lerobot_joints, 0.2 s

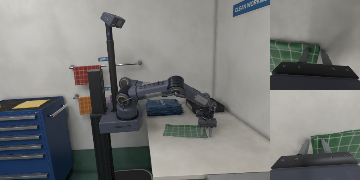R joints 20 69 26 65 -48 58 -56, 591 -220 815, -4 10 -99, -97 24 6, 41. L joints -21 105 34 2 -48 84 -79, 626 -88 815, -8 -7 -99, 97 -25 -6, 42. Torso joints 578. Base. Camera 110 -1346 1420, 1 98 -22, 100 -3 -7
{"right_j1.pos": 20.3, "right_j2.pos": 69.2, "right_j3.pos": 25.7, "right_j4.pos": 65.3, "right_j5.pos": -47.5, "right_j6.pos": 57.8, "right_j7.pos": -56.2, "right_grip.pos": 37, "left_j1.pos": -20.6, "left_j2.pos": 105.2, "left_j3.pos": 34.0, "left_j4.pos": 2.0, "left_j5.pos": -47.6, "left_j6.pos": 83.8, "left_j7.pos": -79.3, "left_grip.pos": 38, "t1.pos": 577.9, "forward.pos": 0.0, "left.pos": 0.0, "turn_left.pos": 0.0}

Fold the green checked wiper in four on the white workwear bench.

{"right_j1.pos": 20.3, "right_j2.pos": 69.5, "right_j3.pos": 25.7, "right_j4.pos": 65.0, "right_j5.pos": -47.3, "right_j6.pos": 58.2, "right_j7.pos": -56.4, "right_grip.pos": 33, "left_j1.pos": -21.0, "left_j2.pos": 106.3, "left_j3.pos": 34.1, "left_j4.pos": 0.0, "left_j5.pos": -47.5, "left_j6.pos": 84.7, "left_j7.pos": -80.1, "left_grip.pos": 33, "t1.pos": 577.2, "forward.pos": 0.1, "left.pos": 0.0, "turn_left.pos": 0.0}
